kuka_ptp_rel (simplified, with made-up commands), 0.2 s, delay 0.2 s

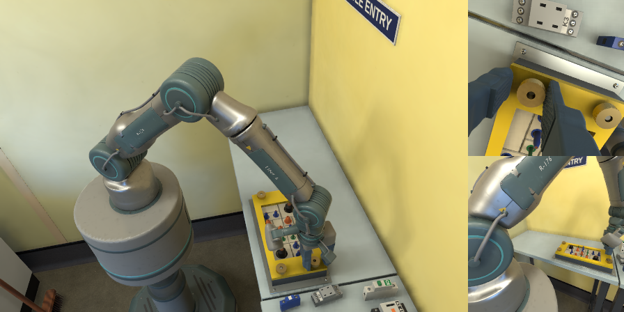R joints 52 43 98 1 39 -128, 384 -454 62, 0 1 -100, -97 26 0, 39. Torso joints 234. Base. Camera 40 -889 973, 27 69 -67, 89 -45 -11

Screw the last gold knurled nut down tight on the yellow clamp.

PTP_REL {A1 -0.02, A2 -0.05, A3 -0.06, A4 0.00, A5 0.11, A6 0.02}
GRIP(0.0)
